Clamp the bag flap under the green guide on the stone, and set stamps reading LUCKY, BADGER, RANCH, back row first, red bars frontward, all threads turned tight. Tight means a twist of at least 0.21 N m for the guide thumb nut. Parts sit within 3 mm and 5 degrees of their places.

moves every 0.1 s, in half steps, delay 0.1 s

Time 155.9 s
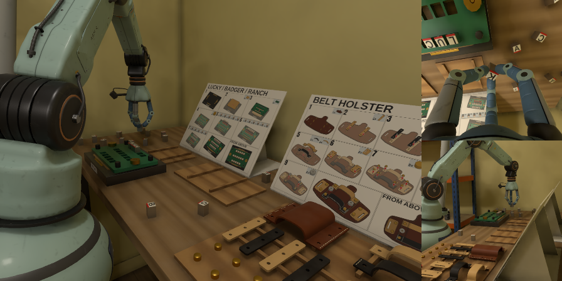C515 R434550500499600501497499600016t500486646i515507647m485508647e438447426

R532500372497434500500
R528504389497444500500
R521506410497454500500
R518516434497466500500
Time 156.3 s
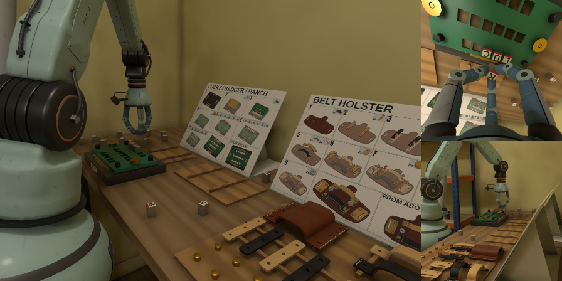C515 R441550473499600501453499588016t500486646i515507647m485508647e442434408

R513526453497476500500
R507534474499486498500
R501538492
R500528500
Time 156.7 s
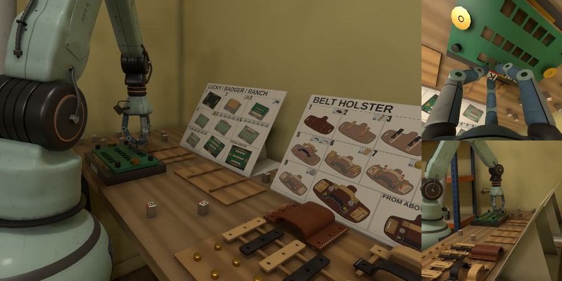C515 R443556465500600500440499580016t500486646i515507647m485508647e443432403

R500510500498500501500
hold
hold
R500500500
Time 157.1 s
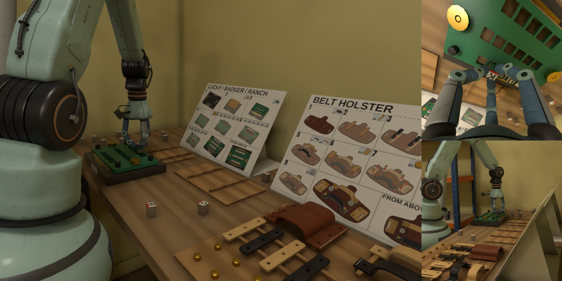C515 R443559465499600500440500580016t500486646i515507647m485508647e443433406

hold
Ri486496494m514496494
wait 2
R500502500503500500500
R502504499504502502500
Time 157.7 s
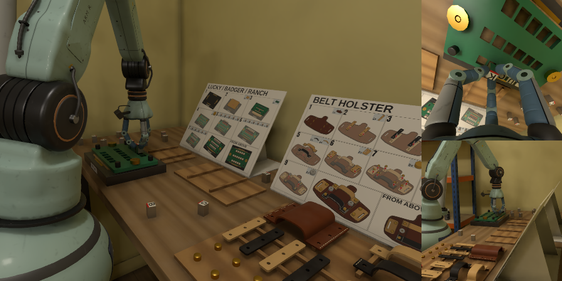C515 R443559465499600500440499580016t500486646i514508647m485508647e443433406

R502508499
R500510500501502502500
R500514500
R500516500
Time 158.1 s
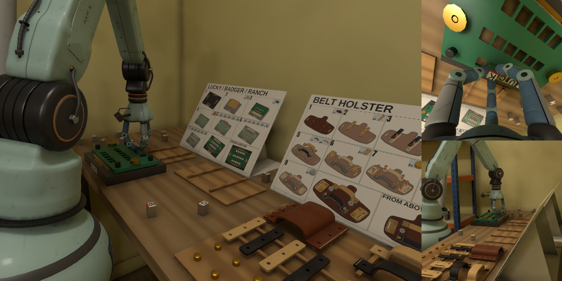C515 R443561465498600502441497581016t500486646i514508647m485508647e444433406

hold
R500504500
hold
hold
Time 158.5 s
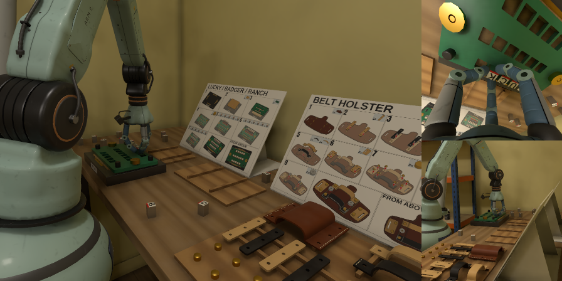C515 R443562464498600502441497581016t500486646i514508647m485508647e444434407

hold
Rt500503498i492497496m509497496
Rt500501500i498500500m502499500
Rt500498500i501501500m499501500
Rt500496500i503502500m497502500
Ri503502500m497502500
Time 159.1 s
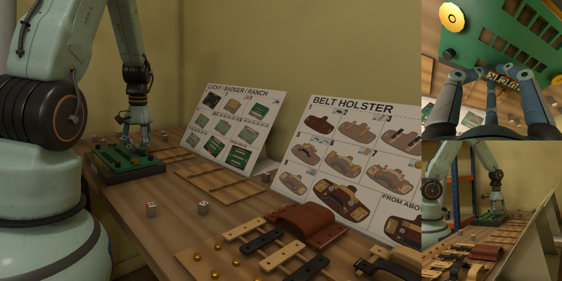C515 R443562464498600502441497581018t500485646i516508647m484508647e444434407

Rm498502500
Rt500498500m499501500
hold
Rt500498501
Rm501500500
hold
Rt500499500i500500499
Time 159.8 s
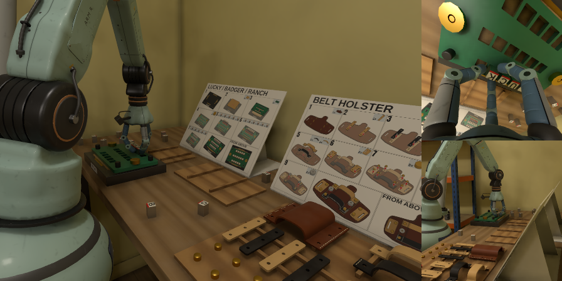C515 R443563464498600502441497581026t500480647i518510647m482511647e444434408

hold
R500492500
R500472500
R494456505500510500500t500498500i502502500m498501499
R477448522500534500500
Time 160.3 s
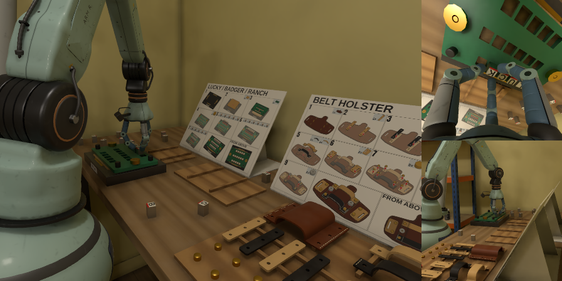C515 R443558465498600502442497581026t500479646i518510646m482510647e444433406

R458454543498558501500t500498500
R439472561498582501500m499501500
R428492570498598501500
R426500571498602501500
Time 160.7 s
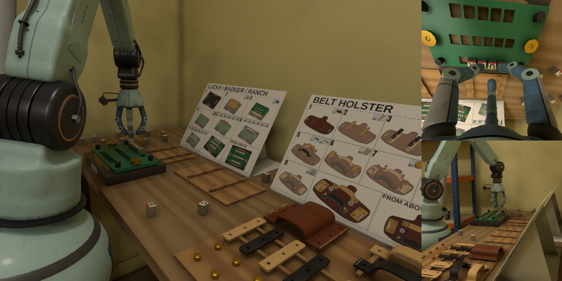C515 R432550475499600502489498599030t500477647i520512646m480511646e440433406

R428500573500602500500
R428500573500602500500
R425502572500602500500
R426502571501602502500
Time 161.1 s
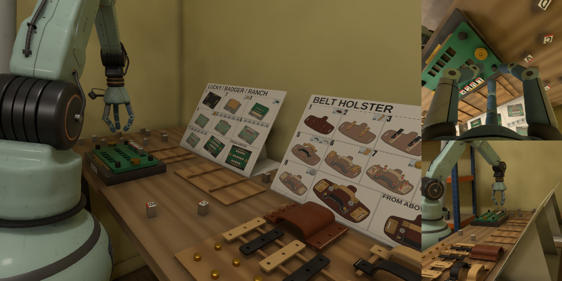C515 R416550491500600501562499579031t500477647i520512646m480512646e432440418

R426500571501602502500
R426500571501604502500
R429500571502604499500
R428500573502602499500
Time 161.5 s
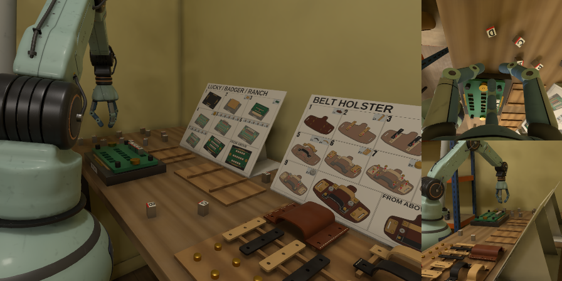C515 R399550507500600500599500512031t500477647i520512646m480512646e423450430

R426502571501600502500
R428502570501602502500
R431508567502598499500
R440526560502584499500
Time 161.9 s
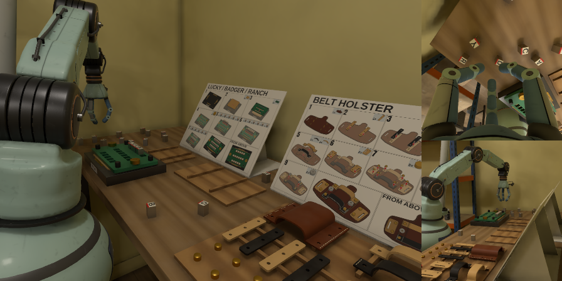C515 R383550522500600499579499439031t500477647i520512646m480512646e412467442

R456540544503562500500
R479544522503532500500
R495536507
R500520500
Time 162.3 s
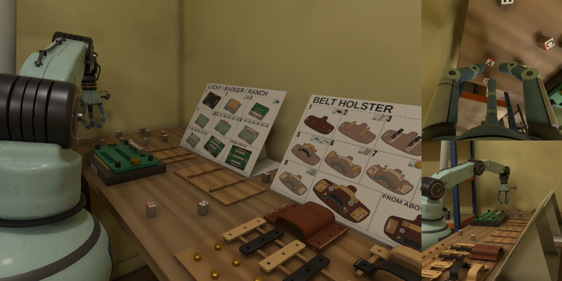C515 R376559530501600499551499414031t500477647i520512646m480512646e404488449

hold
hold
hold
hold
R500520503
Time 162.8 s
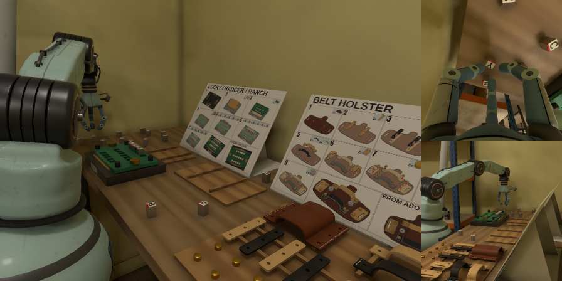C515 R376560530501600500551499414031t500477647i520512646m480512646e404488449

R500538503t500505500i496498500m504498500
R497544503
R497542503501500502500t500505500i496498500m504498500
R498526501t500505500i496497500m504497500
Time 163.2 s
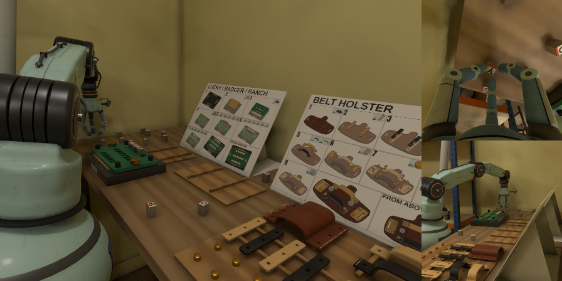C515 R375565530501600499551499414027t500479647i519511646m482511646e404492450

Rt500505500i499499500m499500500
Rt500505500i501500500m499500500
Rt500501499i497499499m503499499
Rt500503498i492496497m507496497
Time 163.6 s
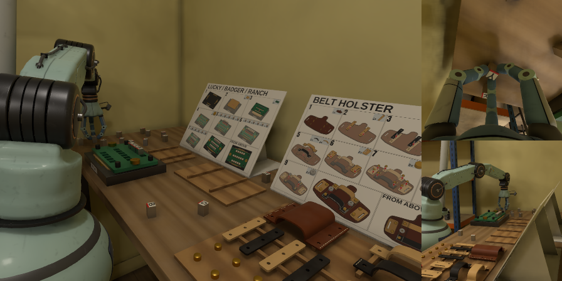C515 R375570531500600500551500414020t500485647i517509647m483510647e404492450

Rt500505497i489494495m511494495
R501496502t500507496i488494494m512494494
R501478502i489495495
R502456499500498500500t500506497m511495495
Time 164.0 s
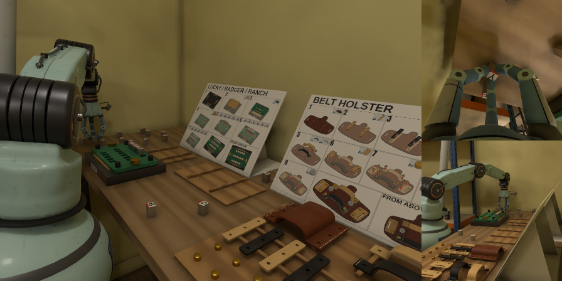C515 R375570531500600500551500414016t500487645i515508646m485508646e404492450

R508426491500488500500
R521408478500472500500
R546424455500440500500
R567456434499412498500
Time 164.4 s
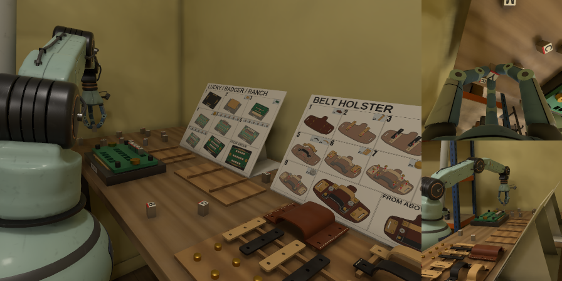C515 R377555529500600500560500420015t500487645i515508646m485508646e406481447

R578480425497400500500
R580494421497396500500
R578500422497398500500
R579500419497394500500
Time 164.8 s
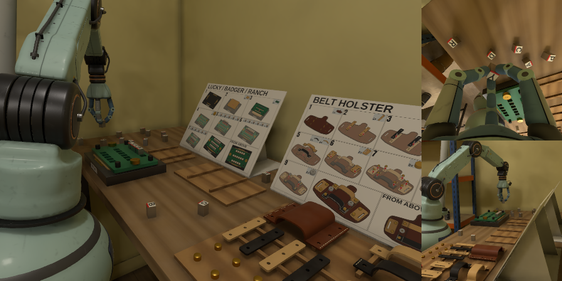C515 R393549513500600501598500480015t500487645i515508646m485508646e418457435

R580500421497396500500
R580500421497396500500
R578500422497394500500
R577500424499396498500
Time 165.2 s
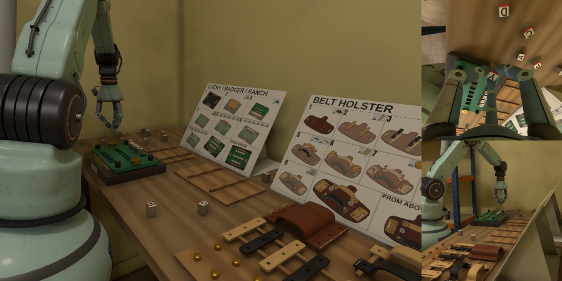C515 R411549495500600501583500556015t500487645i515508646m485508646e429443423

R578500422499396498500
R580500421497396500500
R578500422497396500500
R575500425497398500500
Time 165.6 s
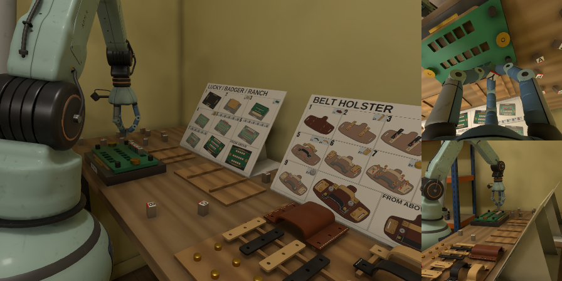C515 R428550478500600501519499598015t500487645i515508646m485508646e437434410

R564502437499414498500
R553508448499428498500
R541520461499446498500t500505498m512496495
R530530473499462498500
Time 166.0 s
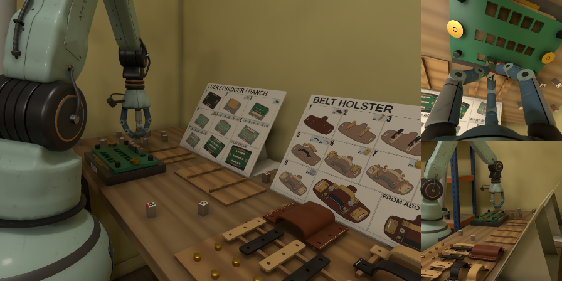C515 R443551464500600501454499589015t500487645i515508646m485508646e442430399

R514536486499480498500
R503536495
R500522500i488496495
hold
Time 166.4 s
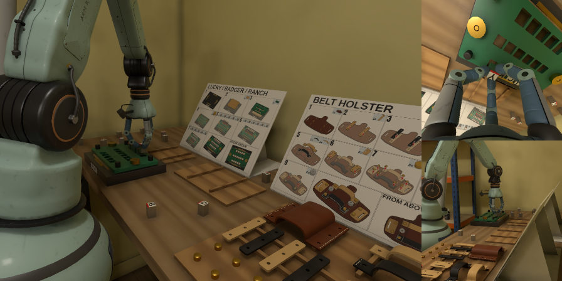C515 R447557460500600500439500579015t500487645i515507646m485508646e444431402

R500500500
hold
hold
R500500500503500503500
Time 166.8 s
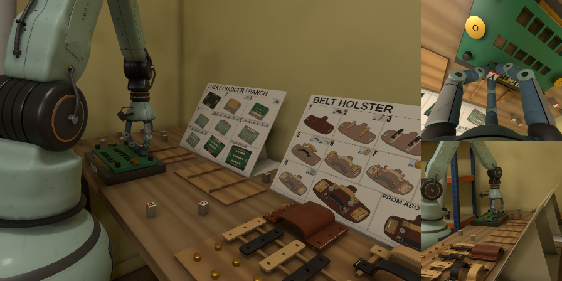C515 R447559460500600500439500579015t500487645i515508646m485508646e444432402

R500502497504500505500
R502508496503500503500
R502512499501500502500
R498514501
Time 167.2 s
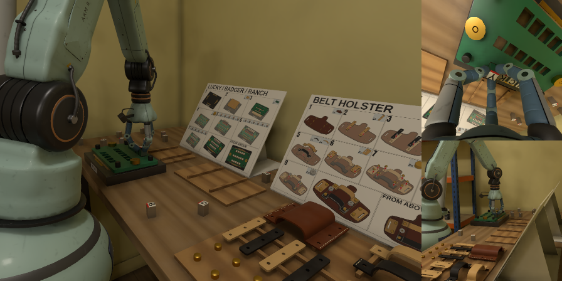C515 R447560459498600502439497579015t500487645i515508646m485508646e445431402

R498514501
hold
hold
R500500500
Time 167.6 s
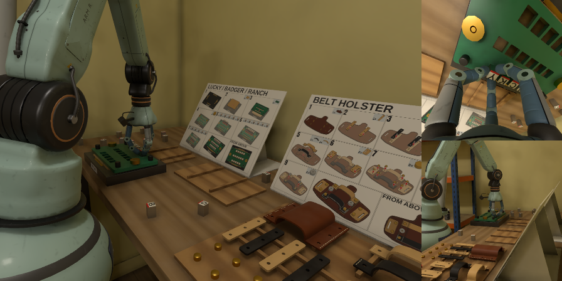C515 R447562459498600502439497579015t500487645i515508646m485508646e445432404

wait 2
Ri487497494
Ri488497494m511496495
Rt500502499i494498498m505498498
Rt500499500i501500500m500501500
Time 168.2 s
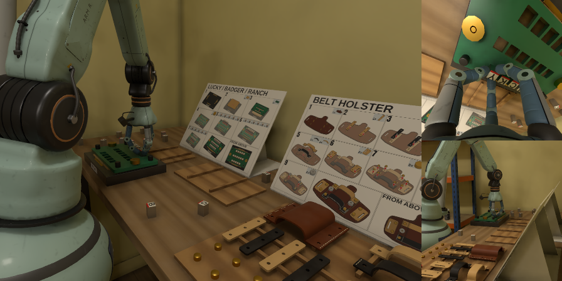C515 R447562459498600502439497579015t500487645i515508646m485508646e445432404

Rt500497500i502501500m498501500
Rt500496500i503502500m497502500
hold
hold
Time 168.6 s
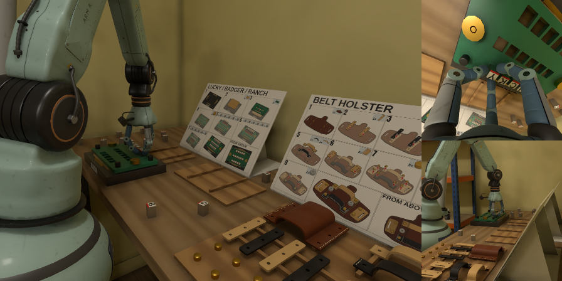C515 R447562459498600502439497579022t500483645i518509646m482509646e445432404

Rt500498501m500501500
Rt500497501
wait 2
R502476499
R502454499i500501500
R502446499
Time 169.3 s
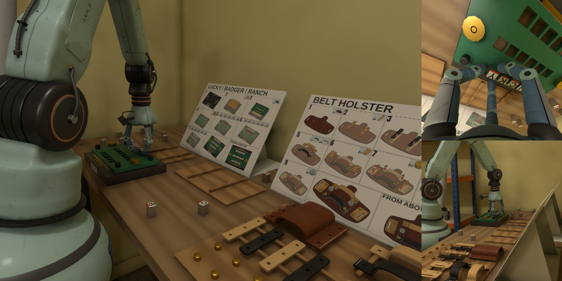C515 R447560459498600502439497579026t500480647i519510647m482511646e445432402

R502450499
R500470500
hold
hold
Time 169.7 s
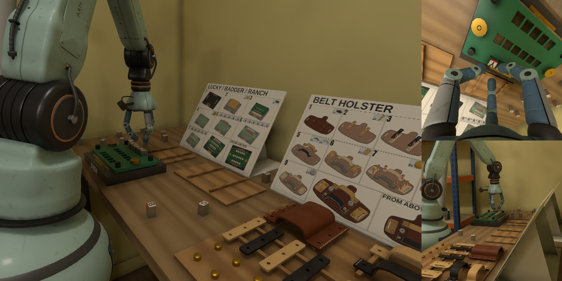C515 R447550459498600502439497579026t500479647i519511647m482511646e444428395

hold
B499500501
B491501505
B477502512
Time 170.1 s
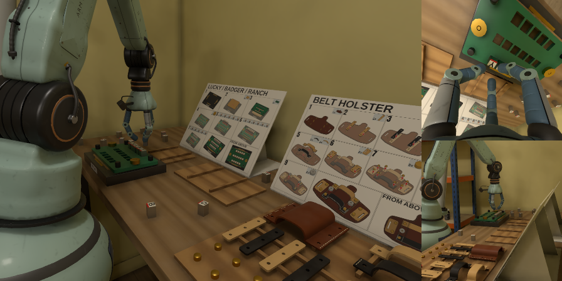C515 R447551459498600502439497579026t500479647i519511647m482511646e444428395

B462503520
B451504526
B447504528
B450504527
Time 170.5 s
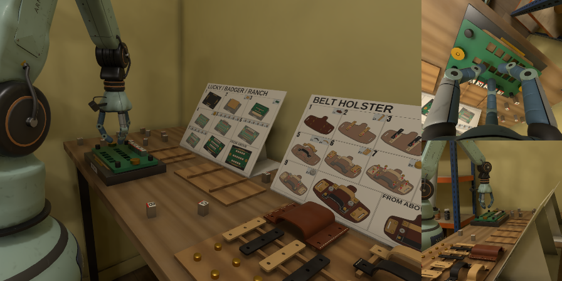C515 R426550450498600502434497575026t500479647i519511647m482511646e430428388

B458503523
B472502515
B488501507
hold
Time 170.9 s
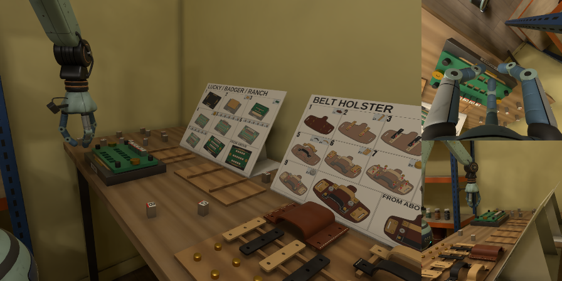C515 R406550439498600502429497571026t500479647i519511647m482511646e413428377

hold
hold
hold
hold
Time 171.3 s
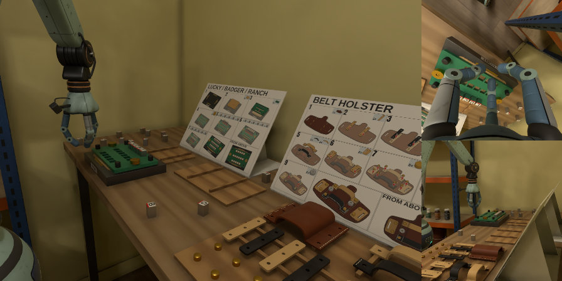C515 R408551441498600502429497571026t500479647i519511647m482511646e413428377

hold
hold
hold
R514500486500502500500t500497500i502501500m498501500
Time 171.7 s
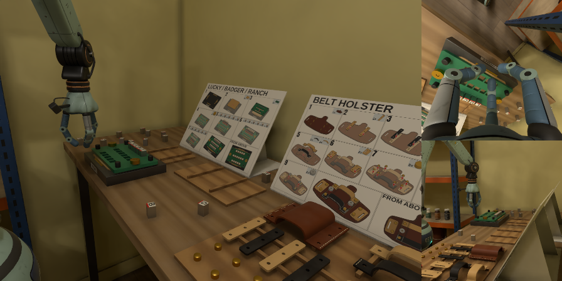C515 R408551440498600502429497571026t500479647i519511647m482511646e413428377

R533500470500506500500
R557500450500510500500
R576500435499514498500
R588498422499516498500
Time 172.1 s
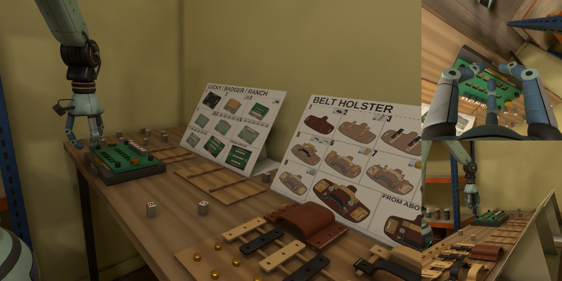C515 R417551432498600502434497575030t500477647i520512647m480511647e414427372

R593500418499516498500
R595500417499518498500
R595500417499518498500
R593500415497518497500
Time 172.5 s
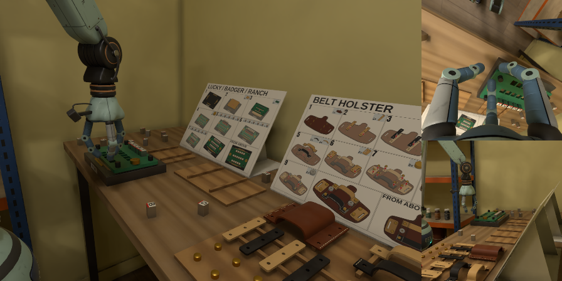C515 R437551414498600502444497583031t500476647i520512647m480512647e416424361

R593500415497518497500
R596502415497516497500
R595506417497516497500
R582522427497516497500
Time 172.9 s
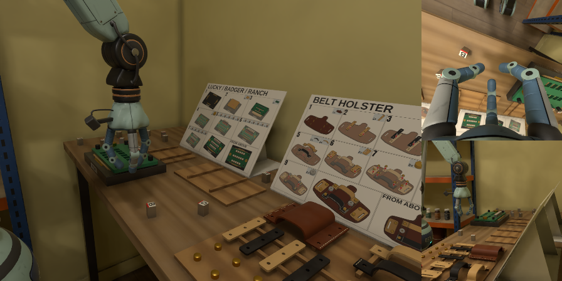C515 R458551396499600502455497589031t500476647i520512647m480512647e416423356

R567536442497512497500
R539544468
R514542489499502498500
R502524499
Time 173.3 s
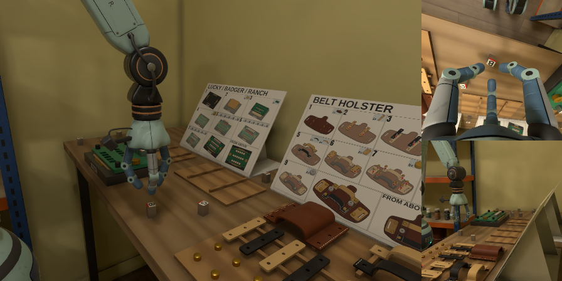C515 R469558386500600502461498592031t500476647i520512647m480512647e424426360

R500508500
hold
hold
hold
hold
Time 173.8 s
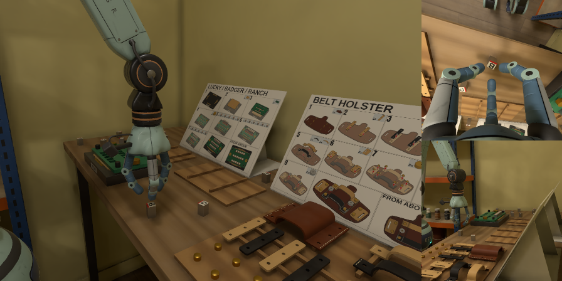C515 R469561386500600501462499592031t500476647i520512647m480512647e427427361

hold
R501500502
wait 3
R500520500500498500500
R500540500500494500500t500505500i495497500m504498500
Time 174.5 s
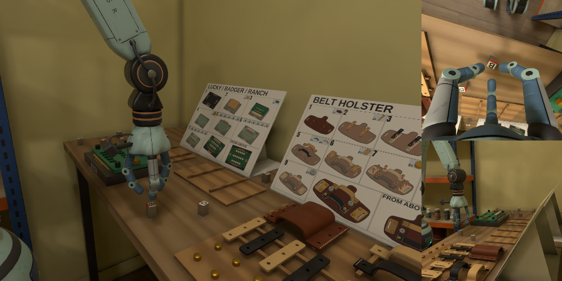C515 R470561386500600501462499592031t500476647i520512647m480512647e427427361

R501546502498494501500
R500542500500494500500t500505500m504498500
R500524500t500505500i495497500m504497500
R499506498t500505500i495497500m501500500
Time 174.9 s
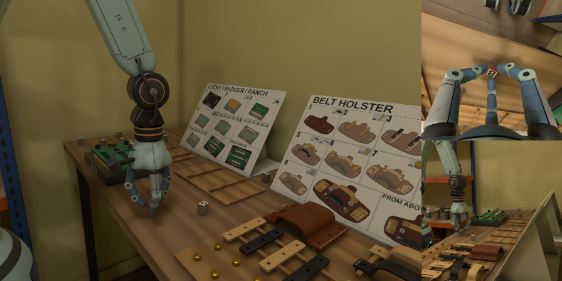C515 R470570386500600501458499591022t500481647i516509647m483510647e435431366

Rt500505500i499500500m500501500
Rt500501499i497499498m504499498
Rt500503498i493496496m509495496
Rt500506497i488493494m513492494
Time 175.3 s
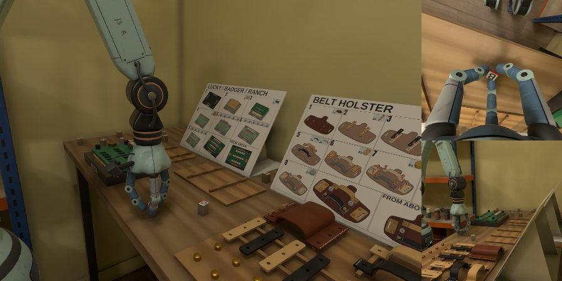C515 R470571386500600501457499590019t500485647i516509647m483510647e435431367

R500498500t500508496i487494493m513492494
R500480500i487495494m512494494
R500456503
R493428514
